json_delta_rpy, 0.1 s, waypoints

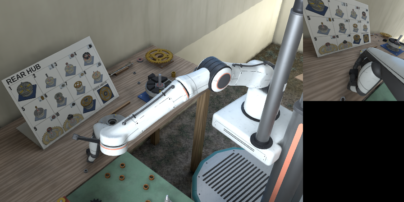R 325 732 10, 30 30 -91, 77 -64 4, 10, tips 24 44 154, 25 88 156, 9 64 90, -14 60 80, -31 59 72. Base. Camera -482 1052 957, 61 -47 -64, -62 -78 -1

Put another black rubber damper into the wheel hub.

{"arm": {"position": {"x": 0.5, "y": -6.7, "z": 14.9}, "rotation": {"roll": -0.3, "pitch": 0.0, "yaw": 0.2}, "grip": 0.00, "thumb": {"thumb_x": 0.6, "thumb_y": 6.4, "thumb_z": -2.2}, "index": {"index_x": 1.1, "index_y": -6.1, "index_z": -2.6}, "middle": {"middle_x": 0.0, "middle_y": 0.2, "middle_z": 0.0}, "ring": {"ring_x": -1.0, "ring_y": 1.9, "ring_z": -0.9}, "little": {"little_x": 0.5, "little_y": 0.0, "little_z": -0.2}}, "base": {"forward": 0.4, "left": 0.1, "turn_left": 0.0}}
